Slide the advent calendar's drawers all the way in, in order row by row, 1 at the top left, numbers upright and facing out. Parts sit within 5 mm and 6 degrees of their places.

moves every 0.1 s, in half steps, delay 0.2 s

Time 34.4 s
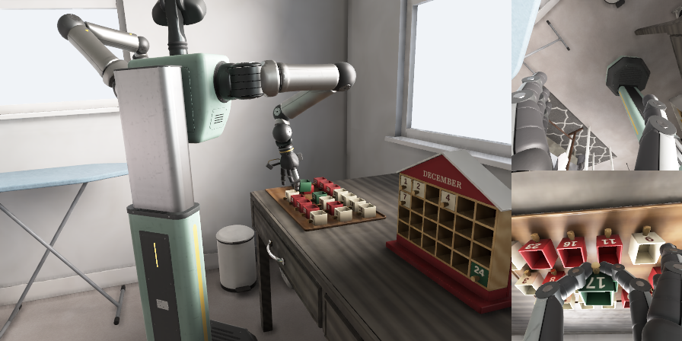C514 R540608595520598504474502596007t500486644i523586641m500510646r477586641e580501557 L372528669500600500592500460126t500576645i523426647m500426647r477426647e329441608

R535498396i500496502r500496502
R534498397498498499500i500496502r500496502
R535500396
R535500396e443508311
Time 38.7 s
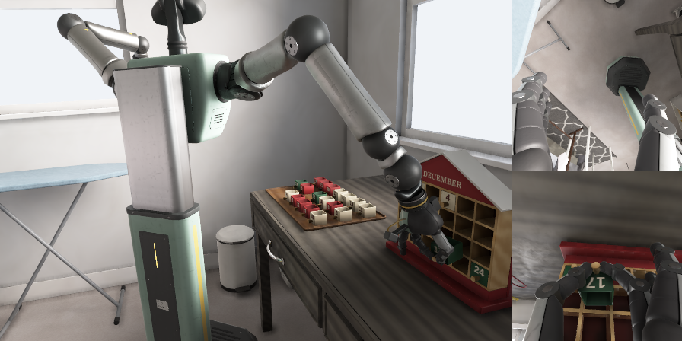C514 R602605437540591510462507592007t500486644i523578645m500510646r477578645e533480459 L372528669500600500592500460126t500576645i523426647m500426647r477426647e329441609

R515498503501500498500
R511504498501500498500
R507508493
R505504496499500502500
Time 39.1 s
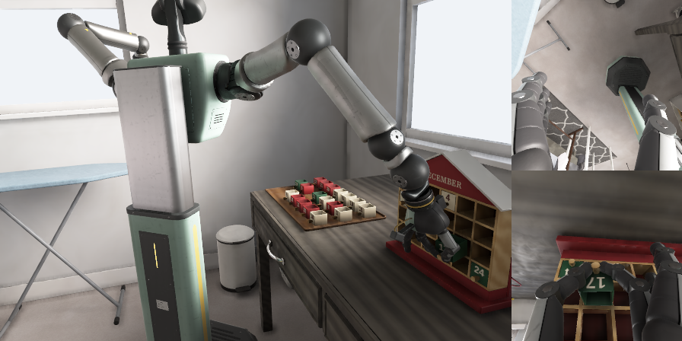C514 R605605437541590514460504592007t500486644i523578645m500510646r477578645e534482459 L372528669500600500592500460126t500576645i523426647m500426647r477426647e329441609

R506498502498504503500
R509492511497510508500
R512488518494514513500
R514486519493516517500
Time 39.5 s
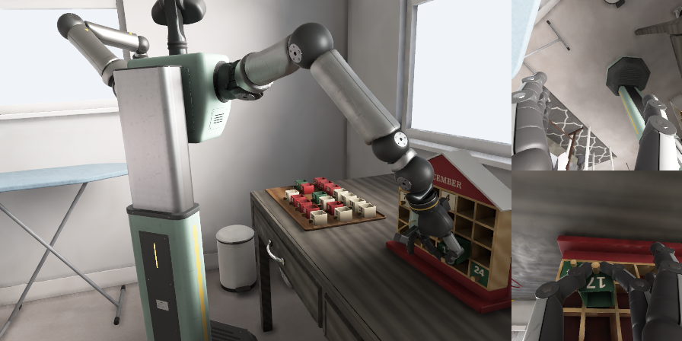C514 R607606437540591513462504592007t500486644i523578645m500510646r477578645e536482460 L372528669500600500592500460126t500576645i523426647m500426647r477426647e329441609

R513486516494516515500
R509490511498510511500
hold
hold
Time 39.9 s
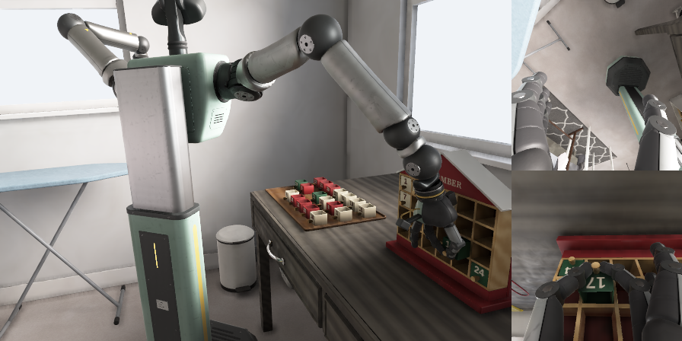C514 R610603441530595505472504596007t500486644i523578645m500510646r477578645e543478465 L372528669500600500592500460126t500576645i523426647m500426647r477426647e329441609

hold
hold
R497498501
R497498501
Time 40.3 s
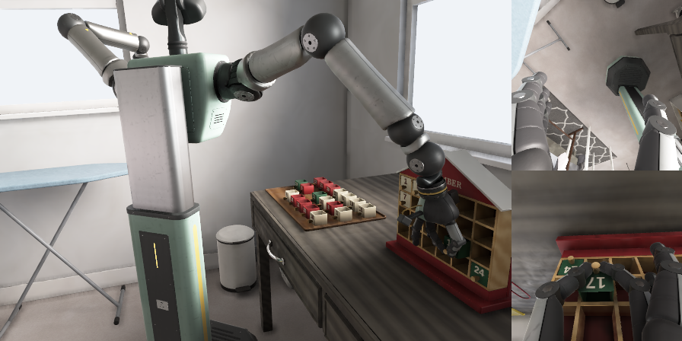C514 R610603441529596505473504596007t500486644i523578645m500510646r477578645e543478465 L372528669500600500592500460126t500576645i523426647m500426647r477426647e329441609

hold
hold
R502498501504496491500t500505498m500492497
R508498503507490483500t500499500m500499500
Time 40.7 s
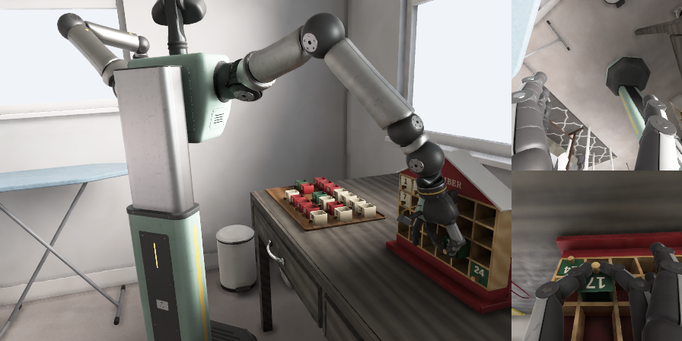C514 R610603441529595505473504596007t500486644i523578645m500510646r477578645e543478465 L372528669500600500592500460126t500576645i523426647m500426647r477426647e329441609

R512498503510486478500m500501500
R513500502511486476500t500499500
R515500503511486476500m500501500
R514498505511486476500t500499500
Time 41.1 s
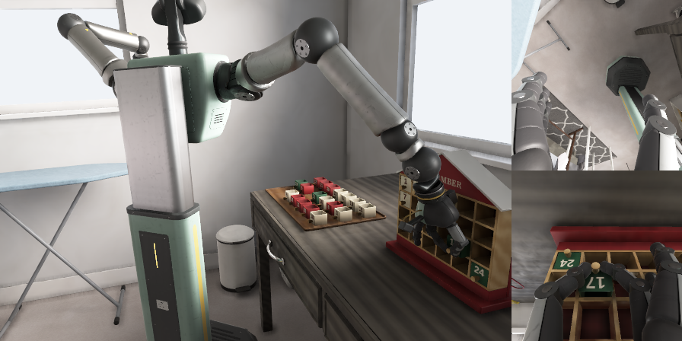C514 R613603441542589514465502594010t500484645i523578645m500512647r477578645e537482460 L372528669500600500592500460126t500576645i523426647m500426647r477426647e329441609

R511498502511486476500t500496500m500504500
R506500502512486479500t500495499m500504499
R503500499506492487500t500496500
Rt500498500i500507496m500503500r500507496
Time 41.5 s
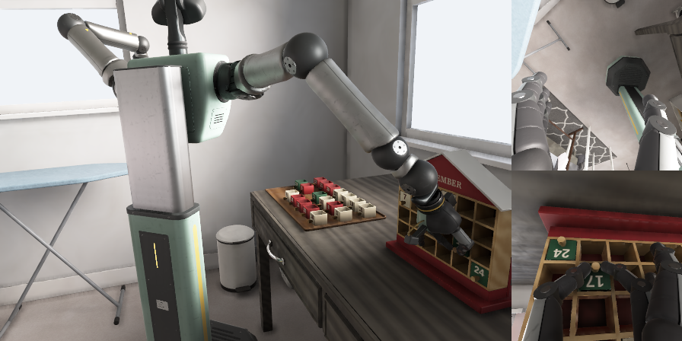C514 R616603442554579527455500589015t500481645i523578645m500514647r477578645e530491456 L372528669500600500592500460126t500576645i523426647m500426647r477426647e329441609

Rt500500501i500513493r500513493
Rt500501500i500514492r500514492
Rt500501500i500513491m500501500r500513491
R499498502i500512491r500512491
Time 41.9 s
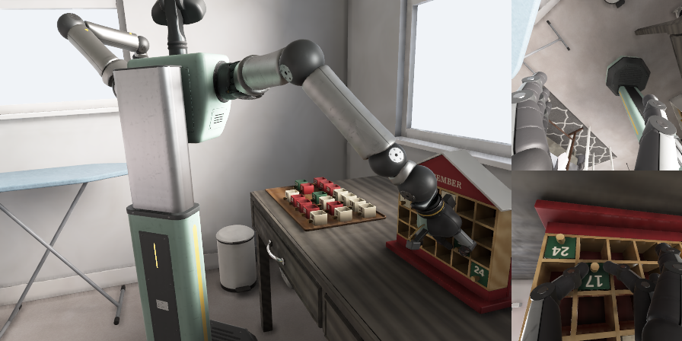C514 R616603442556578528454501589019t500480645i523588640m500517647r477588640e529492455 L372528669500600500592500460126t500576645i523426647m500426647r477426647e329441609

R486498503t500497500i500510492m500504500r500510492
R461500505t500496500i500506496m500505500r500506496
R444502522498500503500t500496500i500504497r500504497
R441502551496504509500
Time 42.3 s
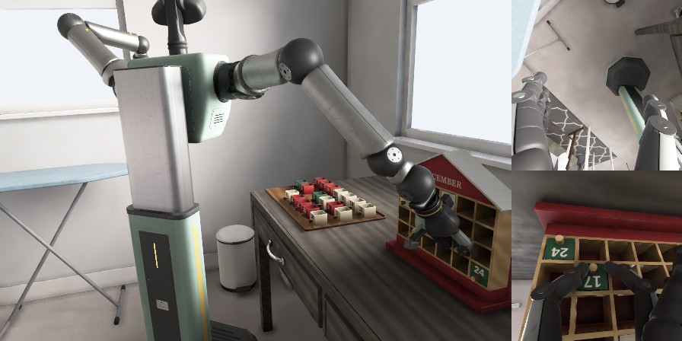C514 R612603443555578528455500589023t500479645i523600631m500520647r477600631e527490455 L372528669500600500592500460126t500576645i523426647m500426647r477426647e329441609

R447502580493506514500
R454504592491506516500i500502498r500502498
R458506600493504517500
R458506600493504517500
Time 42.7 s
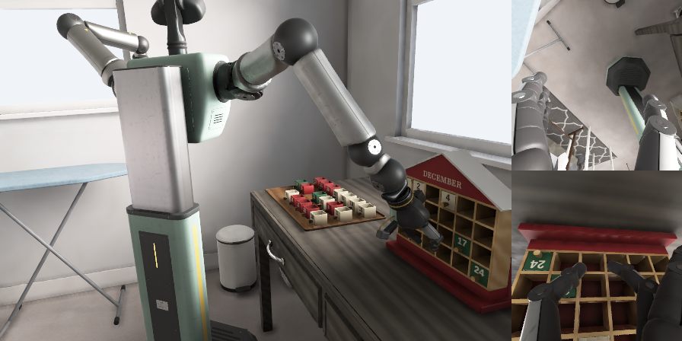C514 R600604457549584522458501591028t500476645i523600632m500522647r477600632e527478457 L372528669500600500592500460126t500576645i523426647m500426647r477426647e329441609

R458506597493506517500
R458504597494506515500
R458504597494504515500
R457506599493504517500
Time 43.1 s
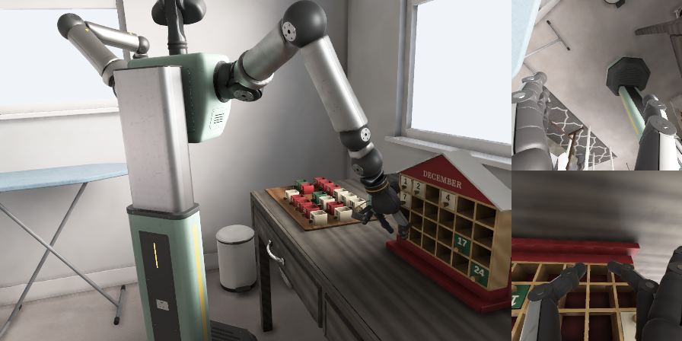C514 R591605479539591515462501592028t500476645i523601631m500522647r477601631e533470462 L372528669500600500592500460126t500576645i523426647m500426647r477426647e329441609

R459506598493506517500
R458506600493506517500
R458504597494506515500
R458504597495504514500
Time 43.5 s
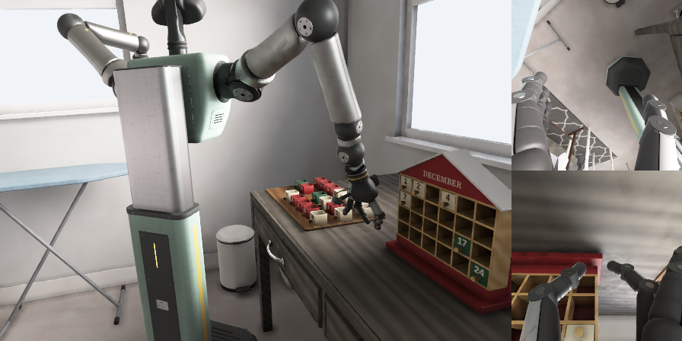C514 R581607501528596509465502594028t500476645i523601631m500522647r477601631e543468469 L372528669500600500592500460126t500576645i523426647m500426647r477426647e329441609

R458502597497504512500
R459502595
R457502599499502502500e552546531
R457502599500502500500
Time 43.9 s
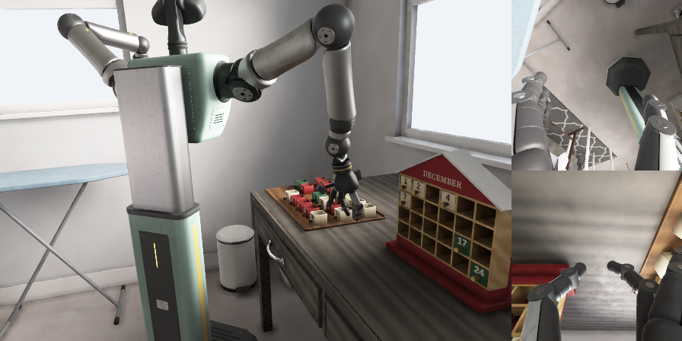C514 R573607519521598505468502595028t500476645i523601631m500522647r477601631e551472474 L372528669500600500592500460126t500576645i523426647m500426647r477426647e329441609

R458500597
R456500596500502500500
R455500598
R456500596500502500500
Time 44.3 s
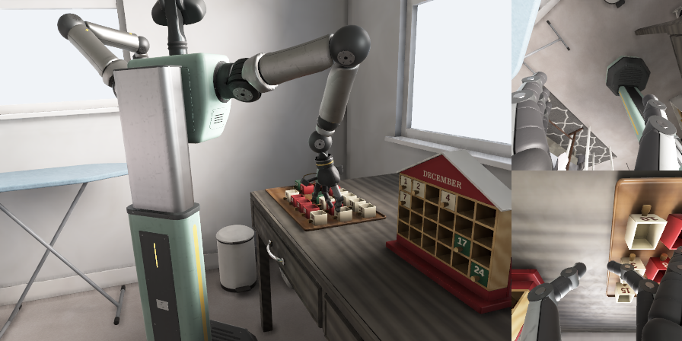C514 R562608543521598505469502595028t500476645i523601631m500522647r477601631e567486486 L372528669500600500592500460126t500576645i523426647m500426647r477426647e329441609

R456500596500504500500
R455500598
R456500593
R458500590500502500500e519572632
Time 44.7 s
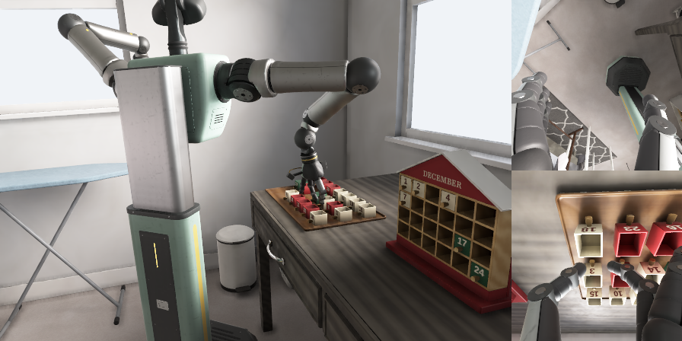C514 R553608565520598505470501595028t500476645i523601631m500522647r477601631e579506509 L372528669500600500592500460126t500576645i523426647m500426647r477426647e329441609

R457500587e513538640
R460498584500502500500e507506643
R465498580e497488636
R462500583498502499500e489486633
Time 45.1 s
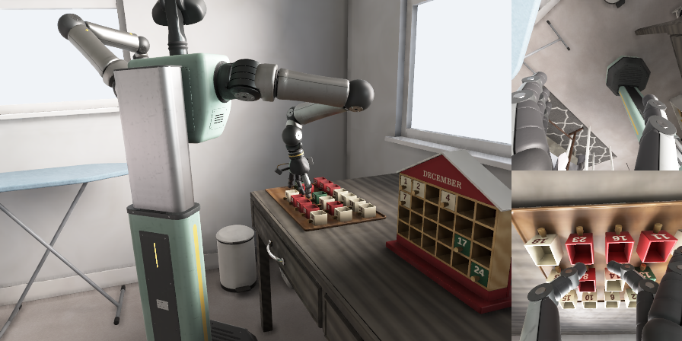C514 R544608584520598505471501596028t500476645i523601631m500522647r477601631e582515538 L372528669500600500592500460126t500576645i523426647m500426647r477426647e329441609

R457500592500502500500e472476641
R453498597500502500500e464462638
R456498596e455454626
R459504588e448452612
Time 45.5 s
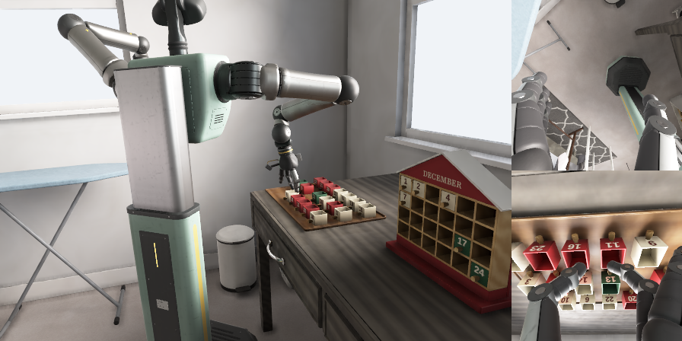C514 R535608604521598504473502596028t500476645i523601631m500522647r477601631e576510568 L372528669500600500592500460126t500576645i523426647m500426647r477426647e329441608

R463512579502502501500e450464591
R474526552e463496557
R487538523
R498528503
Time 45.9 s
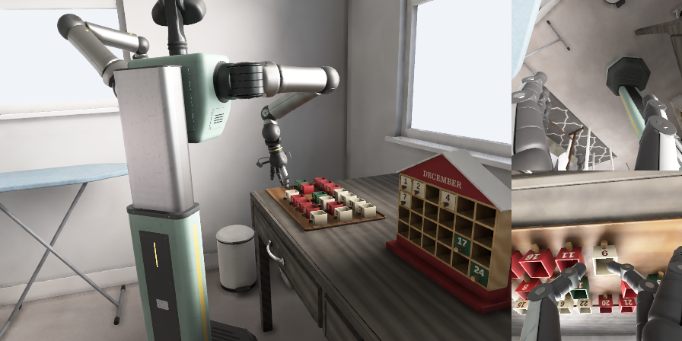C514 R527611621521598504474502597028t500476645i523601631m500522647r477601631e565503588 L372528670500600500592500460126t500576645i523426647m500426647r477426647e329441608

hold
hold
hold
hold
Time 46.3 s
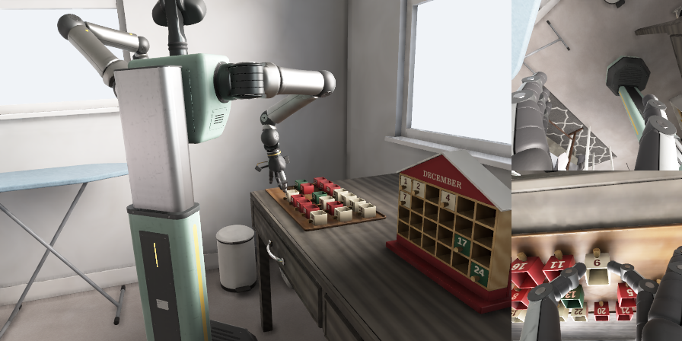C514 R527615622521598504474502596028t500476645i523601631m500522647r477601631e565506589 L372528669500600500592500460126t500576645i523426647m500426647r477426647e329441608

hold
hold
R502500497
hold
hold
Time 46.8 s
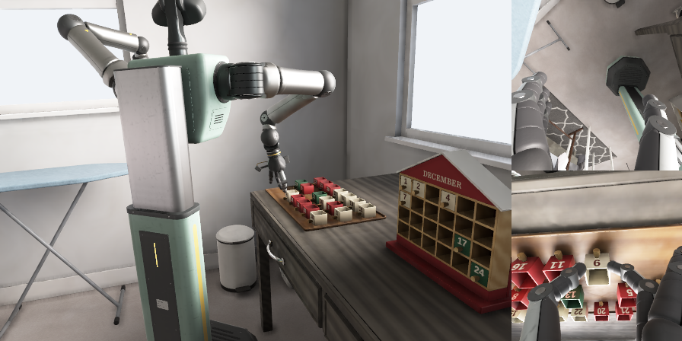C514 R527615622521598504474502596028t500476645i523601631m500522647r477601631e565506588 L372528669500600500592500460126t500576645i523426647m500426647r477426647e329441608

hold
R505528496t500503500i500502498m500497500r500502498
R509556497t500505500m500495500
R508554498
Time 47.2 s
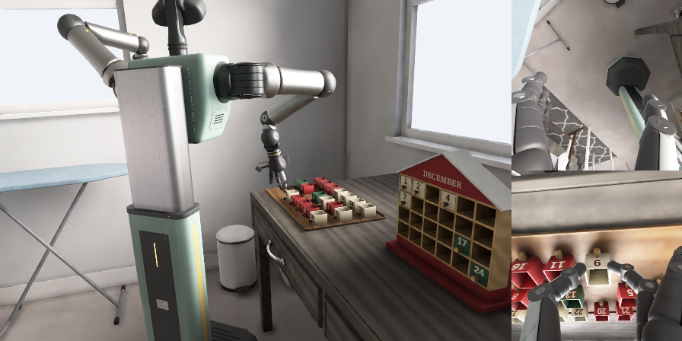C514 R527616622520598504474501596028t500476645i523601631m500522647r477601631e565506588 L372528669500600500592500460126t500576645i523426647m500426647r477426647e329441608

R507538500t500505500m500495500
R503520499t500505500m500495500
Rt500505500m500495500
Rt500505500m500496500
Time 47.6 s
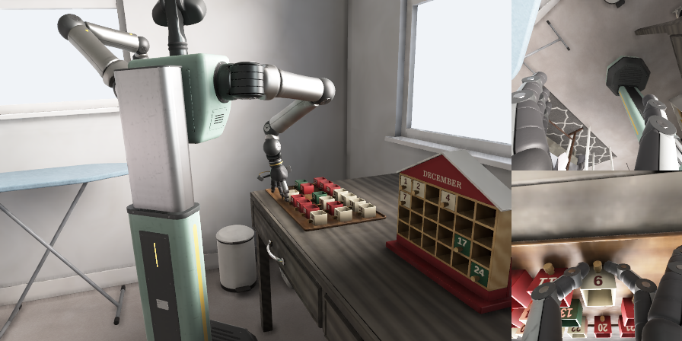C514 R529626622521598504474502596016t500482645i523600631m500516646r477600631e564513588 L372528669500600500592500460126t500576645i523426647m500426647r477426647e329441608

Rt500505500m500495500
Rt500505500m500495500
R501500496500502500500t500503499m500495498
Rt500511495i500499500m500482492r500499500
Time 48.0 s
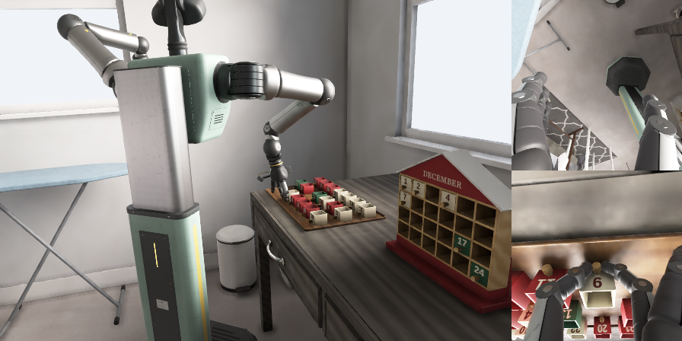C514 R529626622521598504474502596010t500486645i523600631m500513647r477600631e564513588 L372528669500600500592500460126t500576645i523426647m500426647r477426647e329441608

R501500498t500519490i500497503m500471483r500497503
R501490498t500521489i500494505m500468481r500494505
R501482498t500516492i500494505m500475487r500494505
R499484497t500510496i500493505m500484493r500493505e499484504
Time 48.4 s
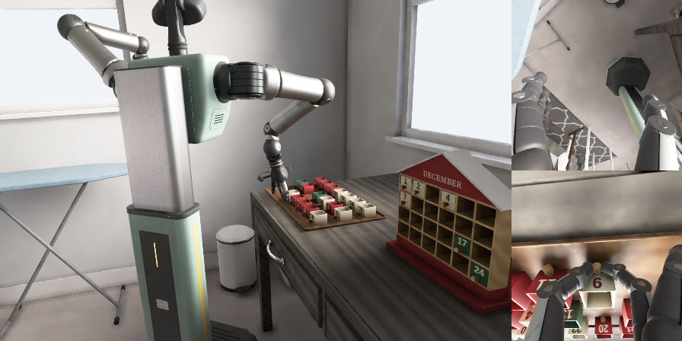C514 R529626622521598504475502597006t500488644i523596635m500511646r477596635e564513588 L372528669500600500592500460126t500576645i523426647m500426647r477426647e329441608

Rt500509497m500485494e497492505
hold
R501500498i500497502r500496502
R501496498
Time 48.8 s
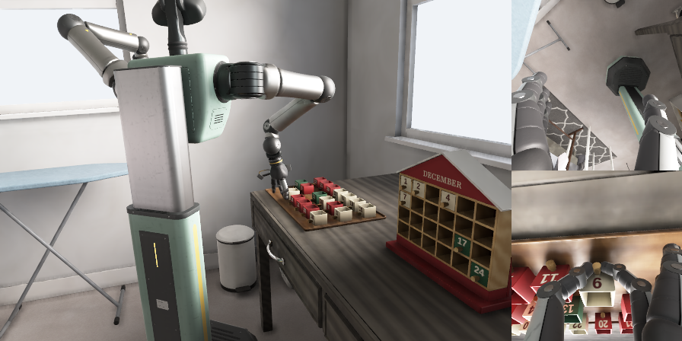C514 R529624622521598504475502597007t500487645i523590639m500511646r477590639e564511588 L372528669500600500592500460126t500576645i523426647m500426647r477426647e329441608

R501478498i500497502r500496502
R502456497r500495503
R507438483
R512432465r500495502
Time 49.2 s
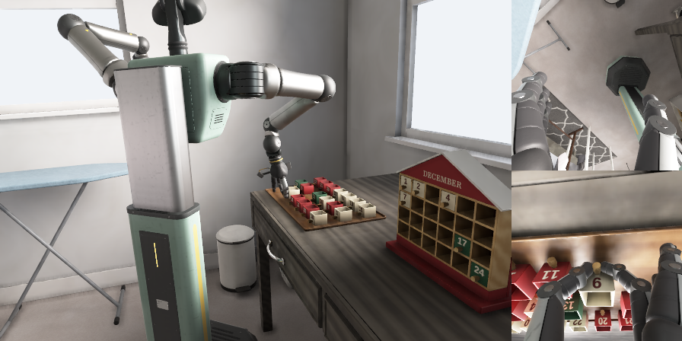C514 R529619622521598504475502597007t500487645i523587641m500511646r477585642e565508587 L372528669500600500592500460126t500576645i523426647m500426647r477426647e329441608

R523448438500498500500t500511495m500483492r500498501e531464451
R532470415t500513494m500479490r500498501
R538486402t500512494m500481491r500497501
R537496399498498499500t500510496m500485493r500497501
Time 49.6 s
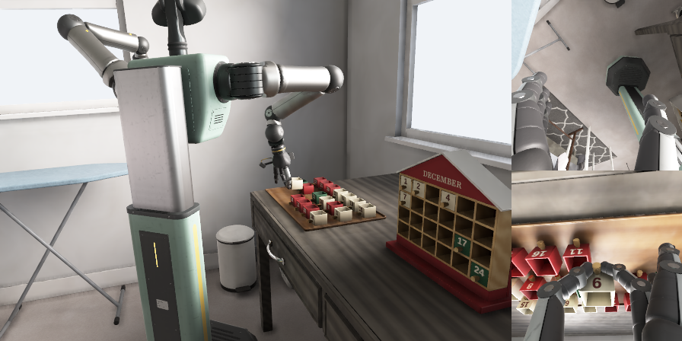C514 R533608610520598504474501596006t500487645i523587641m500511646r477581644e573501576 L372528669500600500592500460126t500576645i523426647m500426647r477426647e329441608

R536498401
R536498401r500499500
R536498401500498500500m500484493e525500372
R537498399
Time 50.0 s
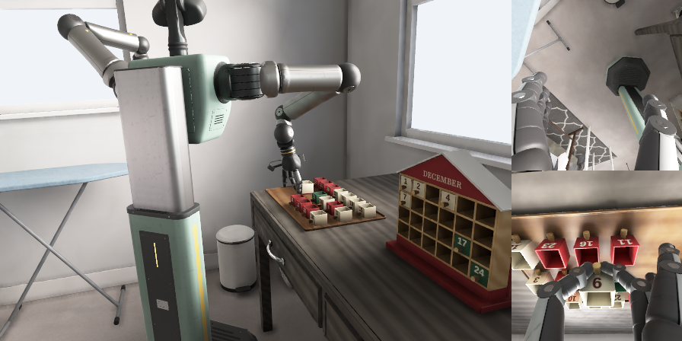C514 R541608588521598504473502596007t500487645i523587641m500512646r477578645e581502553 L372528669500600500592500460126t500576645i523426647m500426647r477426647e329441608

R536498398e500514333
R534498397e479520318
R537496399498498499500
R537496399
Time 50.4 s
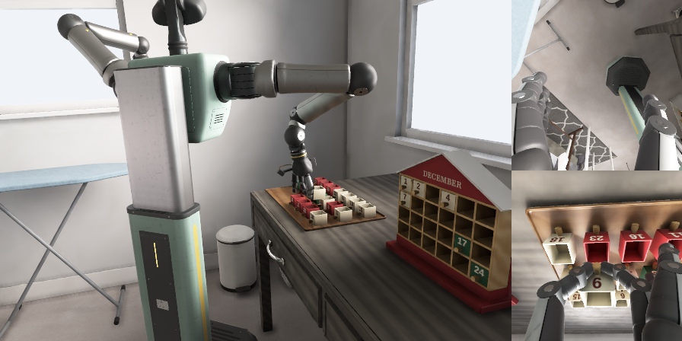C514 R549608567520598505472501596007t500487645i523587642m500512646r477578645e581504517 L372528669500600500592500460126t500576645i523426647m500426647r477426647e329441608

R536496398
R534496397
R536496398501498498500
R536496401
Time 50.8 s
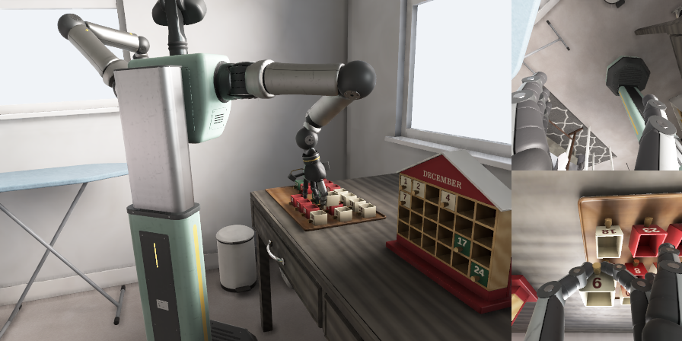C514 R557607545520598504471502596007t500487645i523587642m500512646r477578645e562503479 L372528669500600500592500460126t500576645i523426647m500426647r477426647e329441609

R536496398500498500500
R534494400
R533492402501496498500e415452458
R533490402501496496500e440422481
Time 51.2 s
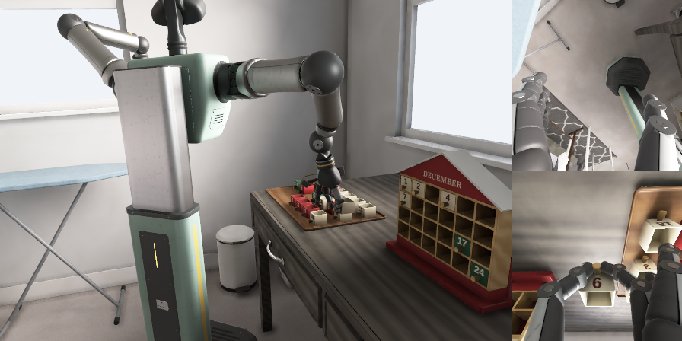C514 R565606524520598505470501595007t500487645i523587642m500512646r477578645e536497458 L372528669500600500592500460126t500576645i523426647m500426647r477426647e329441609

R533488402500496493500e461408497
R533484402501494491500e472408510
R533480402503494492500e480414518
R533478406504494491500e493424524
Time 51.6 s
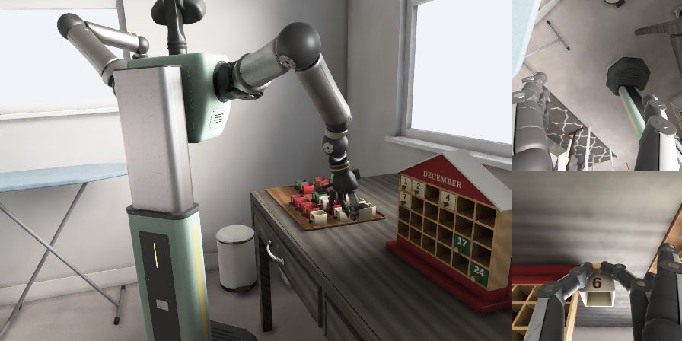C514 R573604502524597506467502594007t500487645i523587642m500512646r477578645e526478457 L372528669500600500592500460126t500576645i523426647m500426647r477426647e329441609

R534476404502494489500e504432529
R533476402502494489500t500511495m500483492e515442532
R533478406504494491500t500510496m500485494e523458530
R533476406504494491500e530470530
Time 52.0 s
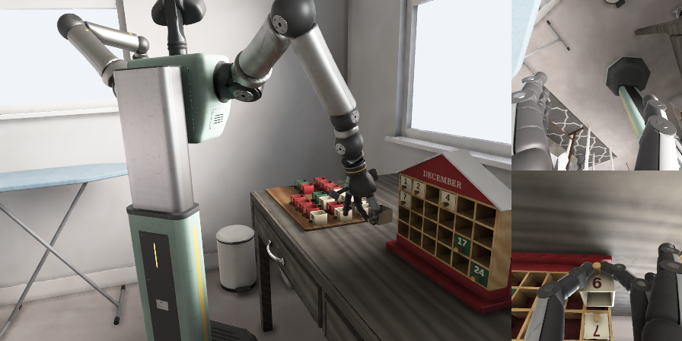C514 R581599482530595509462503593007t500487645i523587642m500511646r477578645e527463463 L372528669500600500592500460126t500576645i523426647m500426647r477426647e329441609

R534480419502494489500m500485493e534484525
R536482433502496489500e534496521
R538488463e535502519
R535494488e530506513
